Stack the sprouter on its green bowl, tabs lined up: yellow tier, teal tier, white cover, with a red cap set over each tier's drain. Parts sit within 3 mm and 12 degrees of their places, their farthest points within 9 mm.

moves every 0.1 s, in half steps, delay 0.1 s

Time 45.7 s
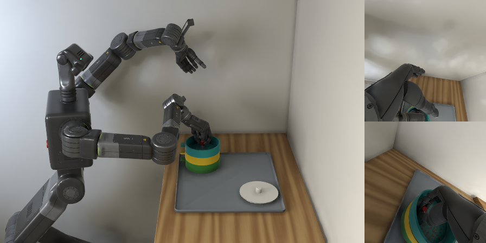C525 R518735693510599505598491480010t515532624i524556625m506559625r490542559l478541554e479701618 L516657722569573495530466411096t515512623i521394624m504394625r487393622l472396602e432638745

hold
R498500500t501504499i499497499m500498499
Rt500501500i500499500m500499500
R498502500t500499500i500501500m500501500
Rt500499500i500501500
Rt500498500i500502500m500502500
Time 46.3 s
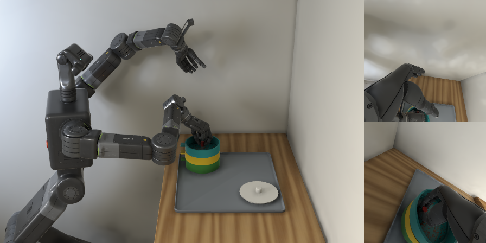C525 R518735693510599505598491480012t515531624i524557626m506560625r490542559l478541554e479701618 L516657722569573495530466411096t515512623i521394624m504394625r487393622l472396602e432638745

R498496500t500497500i500503500m500503500
R496486500t500496500i500504500m500504500
R496472500500502500500t500498500i500507500r500500502l500500502e502480502
R498450500502502498500t501500500m500502500
R500432496504504498500i500504500m500502500
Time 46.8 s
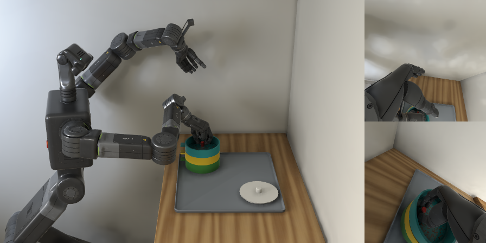C525 R518732693510599505597491479021t514527624i524563626m506564625r490542560l478541555e479698619 L516657722569573495530466411096t515512623i521394624m504394625r487393622l472396602e432638745

R509412483506504496500t500495500i500507500m500507500r500500502l500500502
R521410466508506495500t500495500m500506500
R541436442508506495500i500504500r500500502
R555472421508506495500r500500502l500500501e492492428
R564510408508506495500
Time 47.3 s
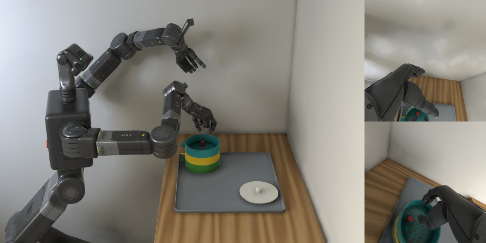C525 R524715686513599509596489474033t515523624i524571626m506571625r490542563l478541557e479692611 L516657722569573495530466411096t515512623i521394624m504394625r487393622l472396602e432638745

R566526406508506495500
R565536410506506496500r500499501l501499501
R565534412505504494500
R563536412506504496500r500499501e479522438
R563538410506504496500r500499501e479520444
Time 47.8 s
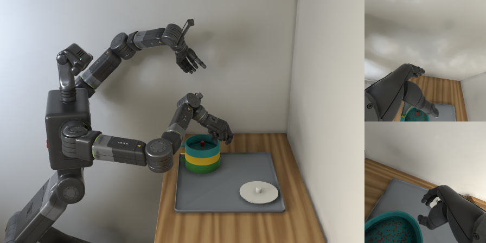C525 R540722664517597514595487470033t515523624i524571626m506571625r490541565l478540559e474698593 L516657721568573495530466411096t515512623i521394624m504394625r487393622l472396602e432638745

R565536410506506496500l500499501e480516452
R565536410506506496500
R565534412508506495500
R563536412507504493500
R563538412505504494500l501500500
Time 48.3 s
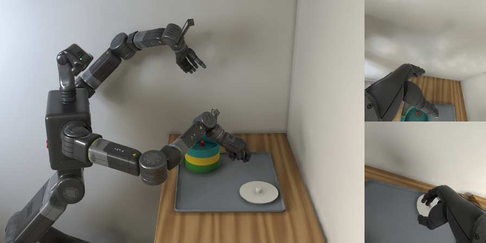C525 R556732642521596519593487465033t515523624i524571626m506571625r490540566l478539560e469703583 L516657721569573495530466411096t515512623i521394624m504394625r487393622l472396602e432638745

R559540417505506494500
R550544431506506496500e493514493
R536546449506504496500
R520538470
R507528487502502498500
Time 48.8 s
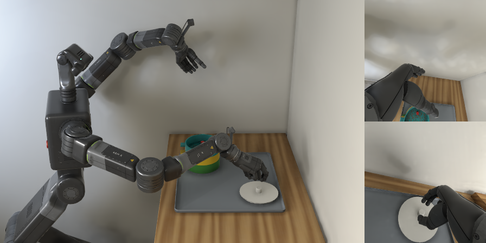C525 R569743625525594523591485461033t515523624i524571626m506571625r490540566l479539560e467707581 L516657721569573495530466411096t515512623i521394624m504394625r487393622l472396602e432638745

R500512500
hold
hold
hold
hold
hold
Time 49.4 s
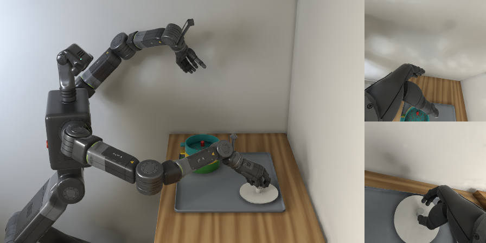C525 R570746624526594523591485461033t515523624i524571626m506571625r490540566l479539560e467708581 L516657721569573495530466411096t515512623i521394624m504394625r487393622l472396602e432638745

R498502500
R498510502
R498520502
R496526502t500503500i500496500m500498500
R496524502t500505500i500494500m500496500
R496518502i500494500m500496500
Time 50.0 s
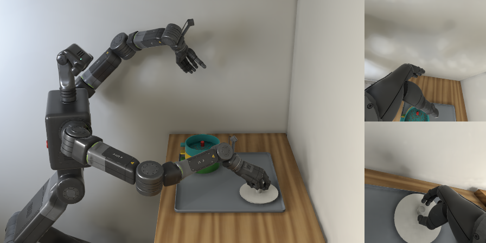C525 R570750625526594523591485461030t515524624i524569626m506570625r490540566l479539560e467710581 L516657721569573495530466411096t515512623i521394624m504394625r487393622l472396602e432638745

Rt500504500i500494500m500495500
Rt500504500i500499499m500496500
Rt500504500m500495500
Rt500504500m500495500
Rt499500500m501500500
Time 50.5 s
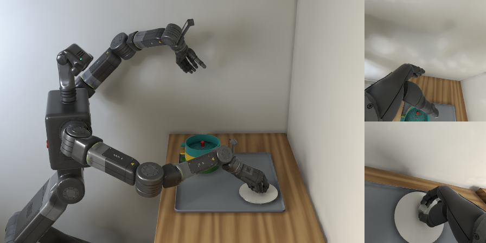C525 R570752625526594523591485461019t515530624i524566625m506563626r490540566l479539560e467710581 L516657721569573495530466411096t515512623i521394624m504394625r487393622l472396602e432638745

Rt500504499i499497500m500498499r500500499l500500499
Rt500507498i499495499m500496498r500500497l500500497
R498492502l501500497
R498484502t500508498i500495499m500495498r500500497
R498464502500498500500r500500497l501501497
R498440500500494500500
R496414500500492500500t501508498r500500497l500500498
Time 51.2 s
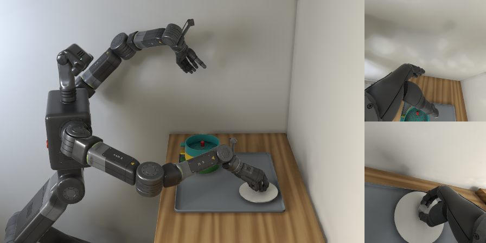C525 R570748625525594523591485461017t515531624i524564625m507563625r490540562l479540555e467708581 L516657721568573495530466411096t515512623i521394624m504394625r487393622l472396602e432638745

R494396504500490500500r500501497l500500498e503454492
R483388517500490500500
R469392535500488500500
R449414557500486500500m499496499r500501498l500501498
R434440572500486500500
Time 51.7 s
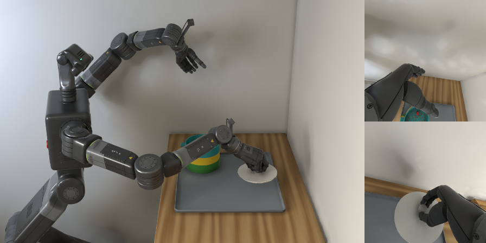C525 R566725629523594525594485469017t515531624i524564625m507562625r490541558l479540553e468699579 L516657721569573495530466411096t515512623i521394624m504394625r487393622l472396602e432638745

R423466583500488500500
R421478589500490500500r500501499l500501499e502494504
R419484591500490500500e505492508
R417486591500488500500
R417490589500490500500r499501499
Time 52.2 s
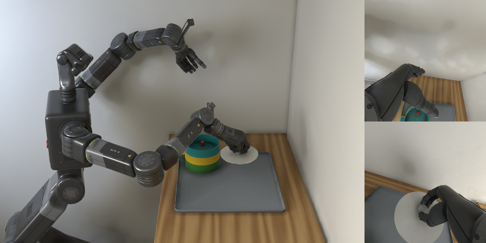C525 R548718649521594527596484478017t515531624i524564625m506562625r490542556l478541551e468697580 L516657721569573495530466411096t515512623i521394624m504394625r487393622l472396602e432638745

R419488589500490500500
R419488589500490502500
R419488589500488502500e519492538
R421492587500488500500e520492540
R426496579500490500500e518494541
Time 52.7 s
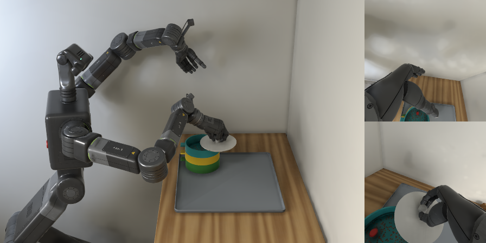C525 R529716670519594529598485487017t515531624i524564625m506562625r490543556l478542551e472697588 L516657721568573495530466411096t515512623i521394624m504394625r487393622l472396602e432638745

R439504565500492500500
R454510550500492500500
R470518531
R483516517500496502500
R493512507
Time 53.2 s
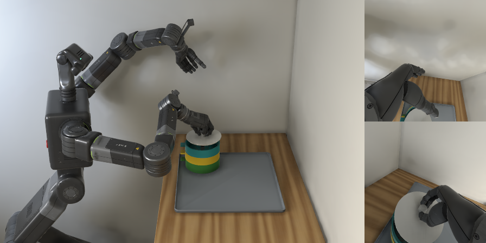C525 R518718683517594530599484493017t515531624i524564625m506562625r490543556l478542551e474698594 L516657722569573495530466411096t515512623i521394624m504394625r487393622l472396602e432638745

R496508502500498500500
R498504500
R498502500
hold
hold
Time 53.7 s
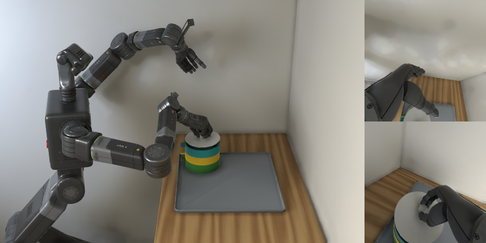C525 R517721683516594530599485494017t515531624i524564625m506562625r490543556l478542551e474699594 L516657721569573495530466411096t515512623i521394624m504394625r487393622l472396602e432638745

hold
R496502500498500502500
R496506500496500504500
R496510500
R498512500
R498514500
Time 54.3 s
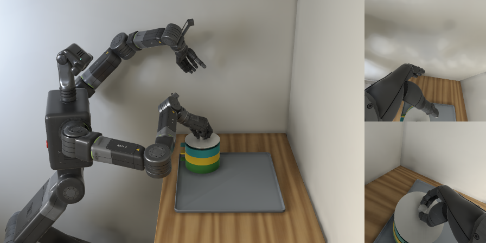C525 R517722683514595529599487494017t515531624i524564625m506562625r490543556l478542551e474700594 L516657722569573495530466411096t515512623i521394624m504394625r487393622l472396602e432638745

R498512502
R496506502
hold
hold
hold
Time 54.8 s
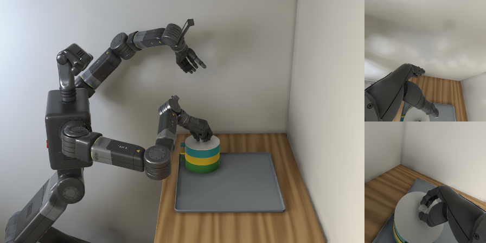C525 R517725683515595529599487494017t515531624i524564625m506562625r490543556l478542551e474701594 L516657722569573495530466411096t515512623i521394624m504394625r487393622l472396602e432638745

R498500500t501504499i499498499m500498499
Rt499500500i500499500m500499500
R498500500t500499500i500501500m500501500
Rt500499500i500502500m500502500
Rt500498500i500503500m500503500
Rt500497500i500503500m500503500
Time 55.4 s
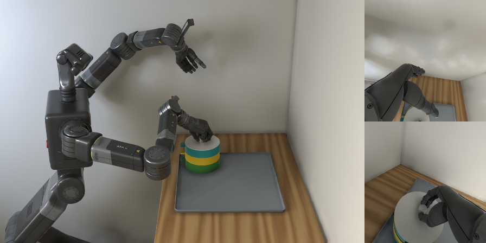C525 R517725683515595529599487494021t515529624i524566625m506564625r490543556l478542551e474701594 L516657722569573495530466411096t515512623i521394624m504394625r487393622l472396602e432638745

R498488500t500496500m500503500
R498472500t500496500
R496446502m500502500r500499501l500499501
R492428501498500498500t500498500i500502500m500503500r500499502e507458509
R473420492489502491500t500493500i500507500m500508500r500500505l500499504e507448511
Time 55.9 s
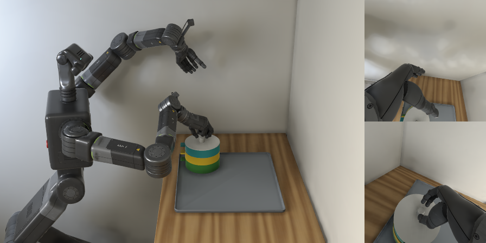C525 R517717683515595529599486494029t515525624i524569625m506568625r490542557l478541551e475697595 L516657721569573495530466411096t515512623i521394624m504394625r487393622l472396602e432638745

R452426484479504484500t500489500i500511500m500511500r500499504e505442514
R436442477472506478500t500491500r500499507l501499506e503448516
R432458476470508476500e501440514
R436472475470508478500r500499504l501499504e498432518
R446478479474508482500r500500502e495432516
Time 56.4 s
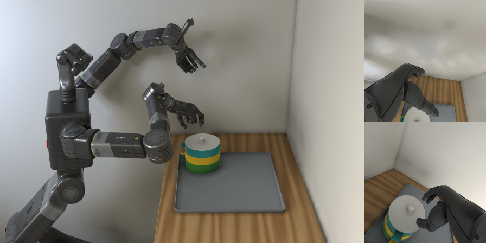C525 R504704677531595508595469494050t515514624i524579625m506579625r490540565l478539558e475683598 L516657722569573495530466411096t515512623i521394624m504394625r487393622l472396602e432638745

R463484485481506488500e495444512
R475490490487502493500e495464506
Re496482504
R494496501498500500500
hold
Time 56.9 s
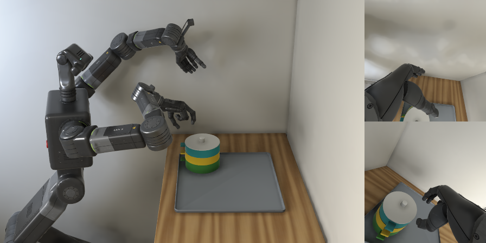C525 R499702674537593498593463495050t515514624i524579625m506579625r490540566l479539559e474675599 L516657722569573495530466411096t515512623i521394624m504394625r487393622l472396602e432638745

hold
hold
R496498500
hold
hold
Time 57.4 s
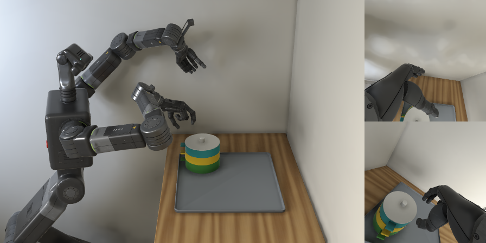C525 R499702674537593498593463495050t515514624i524579625m506579625r490540566l479539559e474675600 L516657722569573495530466411096t515512623i521394624m504394625r487393622l472396602e432638745

hold
hold
hold
hold
hold
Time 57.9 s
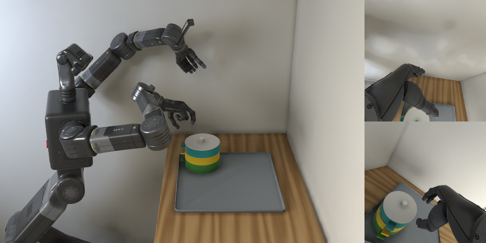C525 R499702674537593498593463495050t515514624i524579625m506579625r490540566l479539559e474675600 L516657722569573495530466411096t515512623i521394624m504394625r487393622l472396602e432638745

done
